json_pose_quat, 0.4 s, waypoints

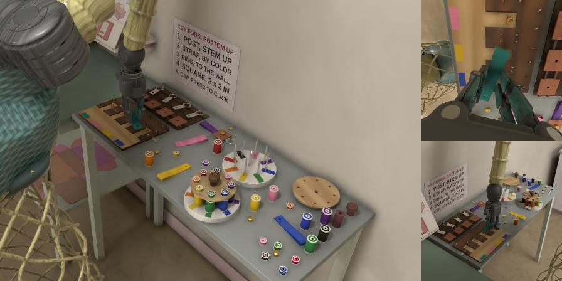R 558 65 79, 0 -1 -100, 91 -42 0, 26. Base. Camera -363 -900 905, 68 46 -57, 60 -79 7
{"arm": {"position": [0.558, 0.065, 0.079], "rotation": [0.003, 0.843, 0.539, -0.002], "gripper": 0.026}, "base": [0.000, 0.000, 0.000]}

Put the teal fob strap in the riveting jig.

{"arm": {"position": [0.567, 0.135, 0.079], "rotation": [0.001, 0.642, 0.767, -0.003]}}
